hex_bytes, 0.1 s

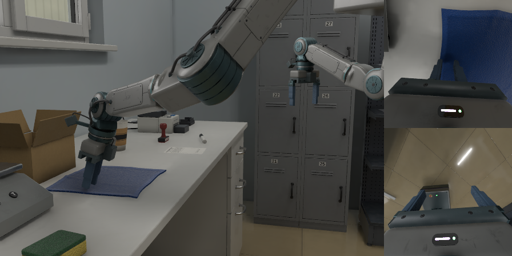R 433 160 1570, 0 100 0, 87 0 50, 110. L -271 312 1031, -28 96 7, 23 0 97, 26. Camera 1101, 0 16 99, 100 1 0

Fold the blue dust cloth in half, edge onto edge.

8008008008008008000007F07FE823800800800C26
